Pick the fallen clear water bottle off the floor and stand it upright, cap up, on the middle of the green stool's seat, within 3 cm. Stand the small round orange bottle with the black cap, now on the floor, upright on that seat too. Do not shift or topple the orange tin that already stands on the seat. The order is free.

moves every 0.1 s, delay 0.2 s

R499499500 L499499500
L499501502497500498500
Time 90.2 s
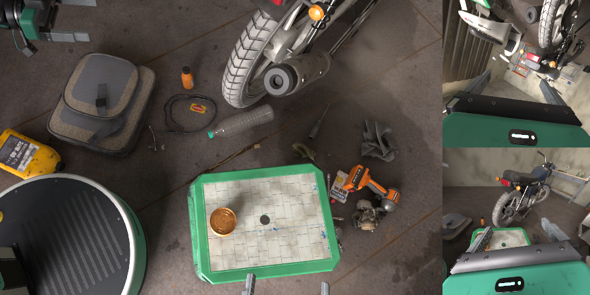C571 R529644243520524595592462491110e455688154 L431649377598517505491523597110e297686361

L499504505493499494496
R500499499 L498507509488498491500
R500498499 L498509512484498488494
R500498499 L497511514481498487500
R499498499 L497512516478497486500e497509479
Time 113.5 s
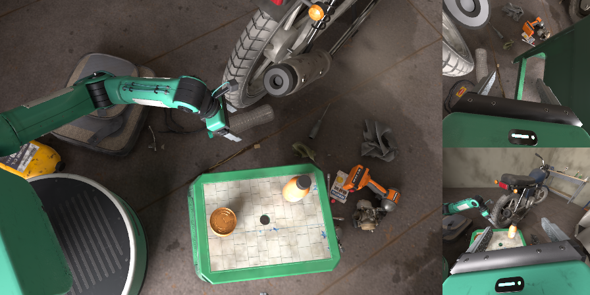C571 R533634236520524595592462491110e495704154 L513731348557582500516489402091e408730376

L483549516502492502503
L484551518503493502500e475519503
L486550518504494502500
L488550520504494502500
L490550520503495501500
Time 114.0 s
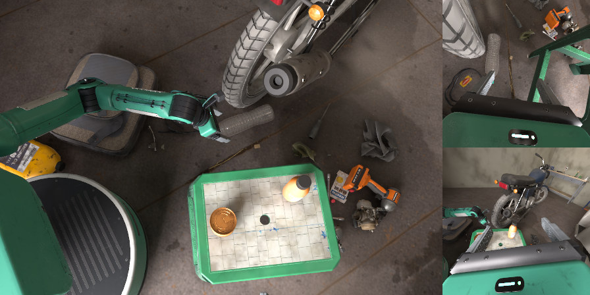C571 R533634236520524595592462491110e495704154 L504760358552585512530495405094e393743378

L492550522502496501500
L494550523502497501504
L497549523
L500547523e492507498
L503547523
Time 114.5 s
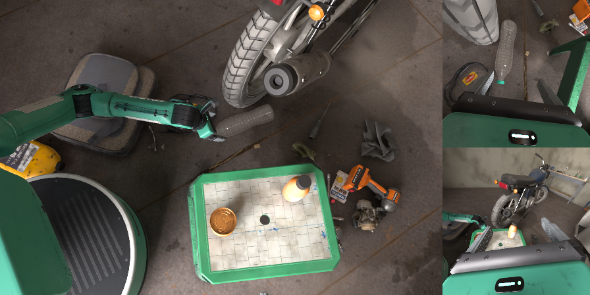C571 R533634236520524595592462491110e494704154 L499788370549585520537500407098e383752377

L505544522
L506537517
L507526512500500499503
L504513506
L501503502
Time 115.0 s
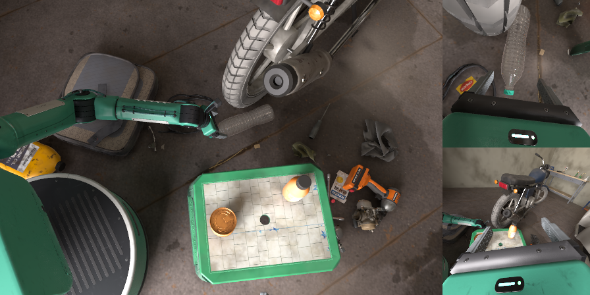C571 R533634236520524595592462491110e495704154 L502811381549585520537500407098e382755374

hold
hold
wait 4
L501500499
hold
hold
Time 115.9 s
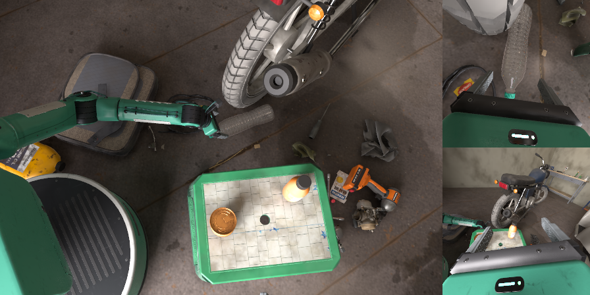C571 R533634236520524595592462491110e495704154 L502814382549585520537500407101e383756373

hold
L502507503
L506517506500499500500
L510524507
L512527508
L513527507
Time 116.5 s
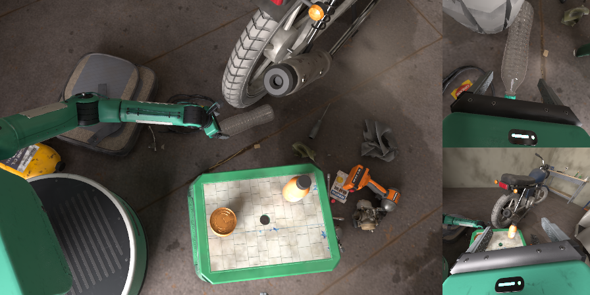C571 R533634236520524595592462491110e495704154 L504818383549585520537500407101e386756371

L514524506500500500495
L512520505
L510517504500499500495
L508513503500499499495
L505508501500500499497
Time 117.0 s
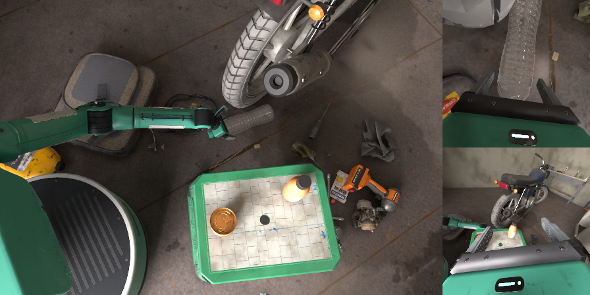C571 R533634236520524595592462491110e495704154 L511832387549585520537500407096e398755362

L502504501
hold
hold
L499499500500500500495
L499499500
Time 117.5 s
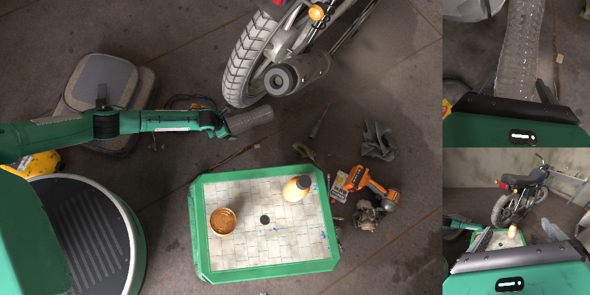C571 R533634236520524595592462491110e495704154 L514836388549585520538500407090e403753358

L500499500500500500495
hold
L500498500500500500495
hold
L499498500
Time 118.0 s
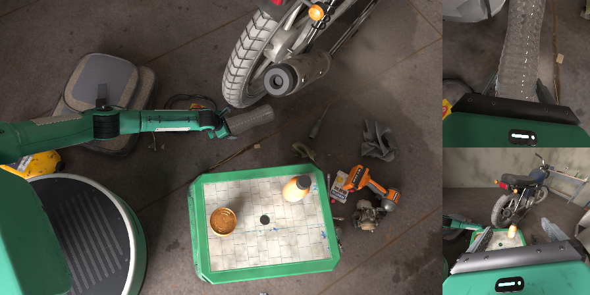C571 R533634236520524595592462491110e495704154 L514836388549585520538500407082e403753358

L498493498
L496487496499500500495
L497482488497500499500
L498481478495501498500e486504509
L501480468492501497505e487505506
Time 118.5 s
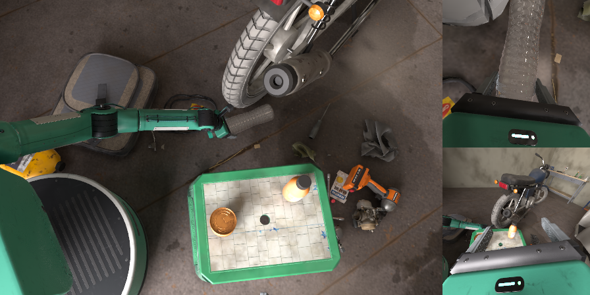C571 R533634236520524595592462491110e495704154 L513834387549585520538500407079e401754360

L502478463490501496500e489507503
L501474459488501496500
L500469461488501497500
L499469468489502497500
L499474476491502498500
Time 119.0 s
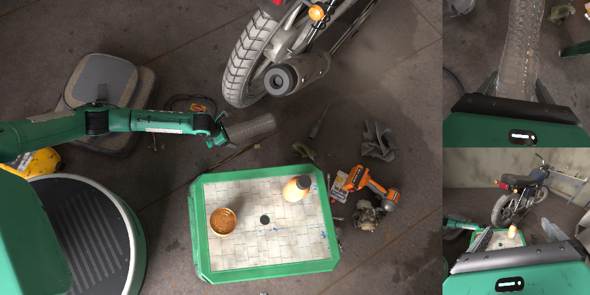C571 R533634236520524595592462491110e495704154 L513822370554584506536483408078e393758363

L499484488495501499500
hold
hold
hold
L498487496496500500500
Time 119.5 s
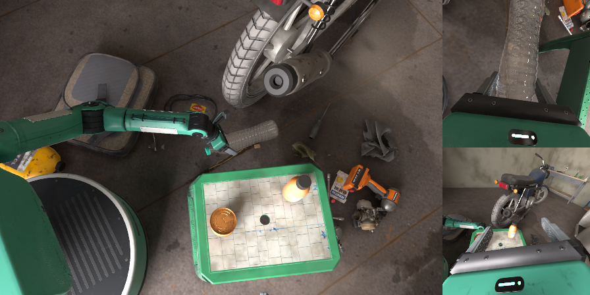C571 R533634236520524595592462491110e495704154 L513812359556583494534471411078e390759365

L495474492492500501500
L493461490488499502500
L492453488485499502500
L490447488483500503500e499490513
L490445488483500504500e502488513
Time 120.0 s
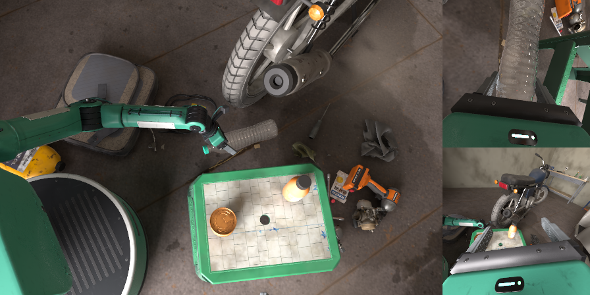C571 R533634236520524595592462491110e495704154 L511800355554582483536459416078e388758367

L490444488482499505500
L490445489482499506500
L491444490482499507500
L492443490483499507500
L492443490483498508500
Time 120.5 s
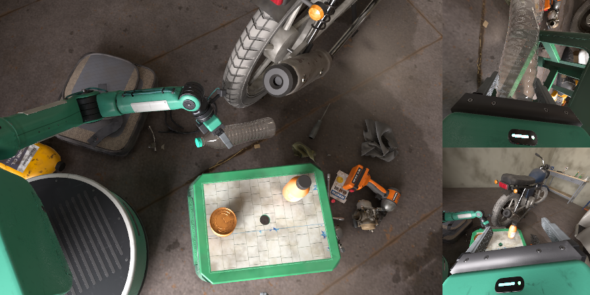C571 R533634236520524595592462491110e495704154 L505770349548577458543438434078e389753373

L492445490484498509500
L493443490484498510500
L494443491485497511500
L496443491486496511500
L497445491486495511500
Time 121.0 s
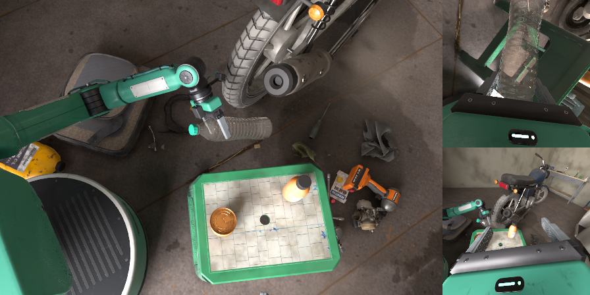C571 R533634236520524595592462491110e495704154 L502739343538568437557430457078e397745374

L499445491487495512500
L500444491488495512500
L502445490488494512500
L504445489489492513500
L506446488490491513500
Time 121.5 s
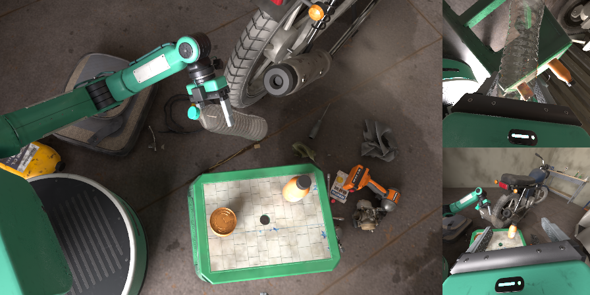C571 R533634236520524595592462491110e495704154 L501709338530559425576438481078e409732374

L507447487491491513500
L508448486491491513500
L509448484492490512500
L510449481493488512500
L511451478493488512500
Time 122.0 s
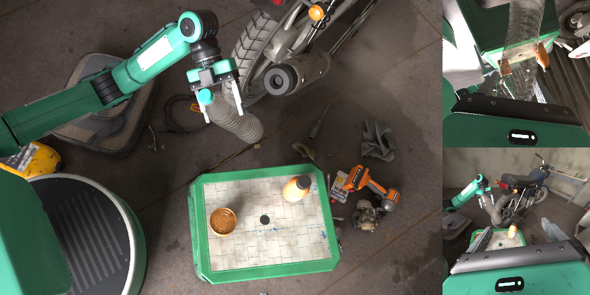C571 R533634236520524595592462491110e495704154 L506680331529552420591458506078e420715370

L513454474494487512500
L514459470495487512500
L515465464495486511500
L517473460495485510500
L518483456496486509500
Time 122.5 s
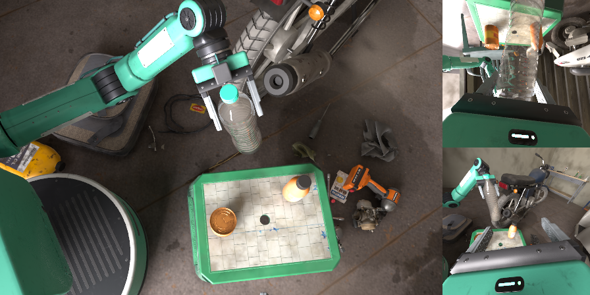C571 R533634236520524595592462491110e495704154 L513655317537551422593482532078e430697363

L519491454497487508500e512487477
L520500451498489506500e511491477
L519506452498492505500
L518514454498495503500
L517518456499497501500
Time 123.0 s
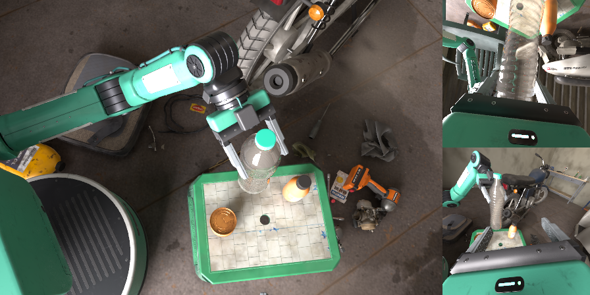C571 R533634236520524595592462491110e494703154 L524650291547553429584498554078e437688351

L513522466
L509524475
L505522486
L501519494
L499513499
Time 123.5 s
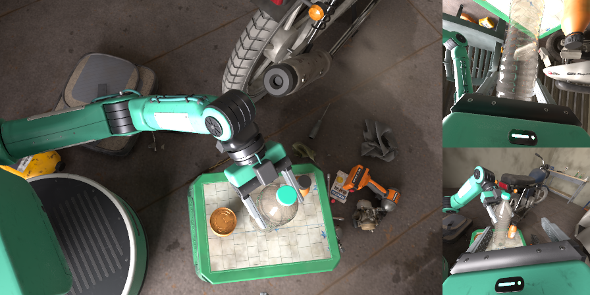C571 R533634236520524595592462491110e494703154 L532662272548553431582500557078e441692339

L499508501
L499503500
hold
hold
hold
